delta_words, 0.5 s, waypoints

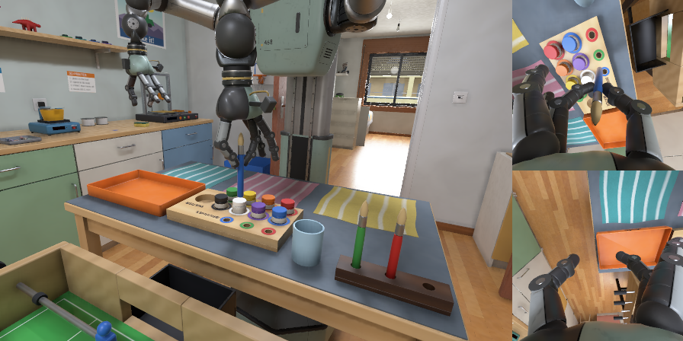R -390 48 953, 0 100 -1, 88 -1 -47, 56, tips 0 -38 145, 23 99 132, 0 36 147, -23 99 132. L -29 141 549, 4 100 3, -78 5 -62, 8, tips 0 15 144, 23 -77 145, 0 -11 146, -23 -78 145. Base. Camera 318, 1 29 96, 100 -2 0

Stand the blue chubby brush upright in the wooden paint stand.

R up 1 open 1t500499500i500504496m500500500r500504496 L left 33 down 42 away 16 tipaway 0 close 8t500488495i500499500m500518492r500500500 B500500500
